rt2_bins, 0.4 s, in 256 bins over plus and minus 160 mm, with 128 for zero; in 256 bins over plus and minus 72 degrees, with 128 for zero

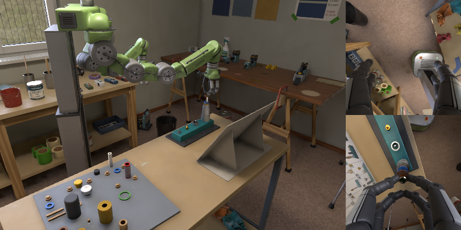R 668 -98 229, 0 0 -100, -15 99 0, 14, tips 19 -15 146, 18 15 146, -18 6 143, -18 -6 143. L 345 402 167, 0 0 -100, 0 -100 0, 126, tips 18 74 147, 18 -74 147, -18 -74 147, -18 74 147. Base. Camera 97 -1373 751, 24 87 -44, 97 -25 2

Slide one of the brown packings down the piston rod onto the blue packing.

0 128 128 105 128 128 128 255 128 128 128 128 128 128 128 128 128 128 128 128 128 128 128 128 128 128 0 128 128 128 128 128 128 128 128 128 128 128 128 128 128 128
